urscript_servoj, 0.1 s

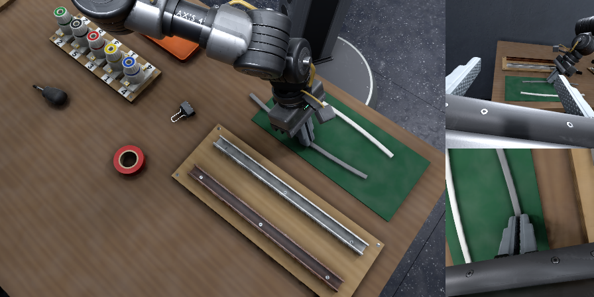R joints 55 64 -77 126 -57 -32 -75, 434 -308 18, 36 22 -91, 53 -85 0, 4. L joints 20 27 -20 128 -48 -13 -128, 472 43 227, 41 -91 -7, -91 -41 -8, 110. Torso joints 728. Camera 678 -540 715, -37 8 -93, 30 95 -4
servoj([0.9579, 1.1140, -1.3412, 2.2065, -1.0000, -0.5667, -1.3026]) # right
rq_move(245) # right
servoj([0.3544, 0.4725, -0.3527, 2.2343, -0.8340, -0.2265, -2.2297]) # left
rq_move(0) # left
set_torso([0.728])

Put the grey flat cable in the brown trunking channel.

servoj([1.0157, 1.1246, -1.3250, 2.2481, -1.0751, -0.5331, -1.2287]) # right
rq_move(254) # right
servoj([0.3539, 0.4732, -0.3522, 2.2358, -0.8339, -0.2262, -2.2291]) # left
